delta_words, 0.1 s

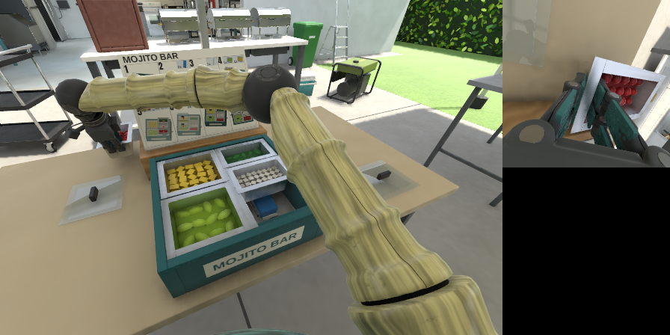R -474 396 610, -18 89 42, -34 -46 82, 14. Base. Head -8 39. Camera 481, 0 63 78, 100 0 0

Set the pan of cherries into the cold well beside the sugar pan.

R right 13 up 24 near 44 tipaway 1 cw 3 close 14 B500500500 E501500
